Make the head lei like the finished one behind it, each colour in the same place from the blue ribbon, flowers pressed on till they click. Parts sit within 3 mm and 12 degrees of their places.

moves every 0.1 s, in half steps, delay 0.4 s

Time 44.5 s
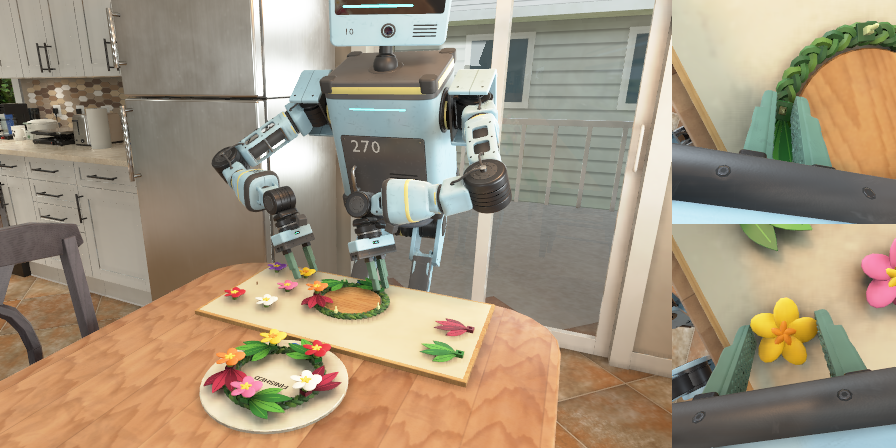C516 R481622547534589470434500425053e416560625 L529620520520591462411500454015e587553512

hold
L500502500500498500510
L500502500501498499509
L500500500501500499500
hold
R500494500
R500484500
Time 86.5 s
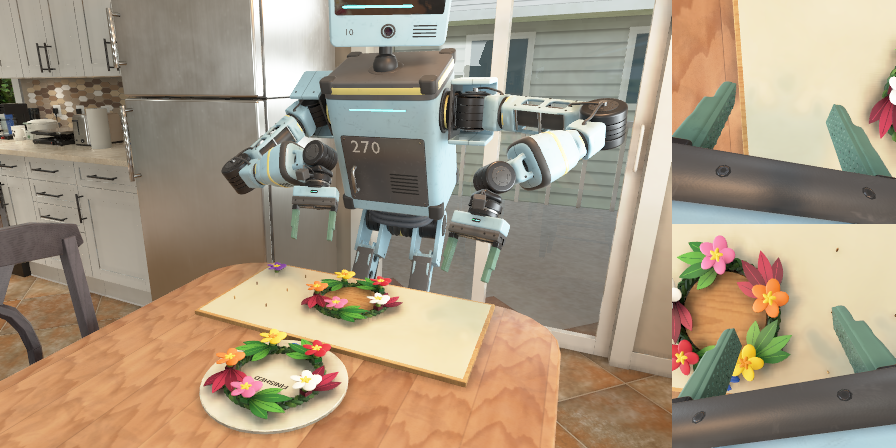C516 R486589527490586451402500520080e430561598 L567593479466586462425500566080e653520524

done
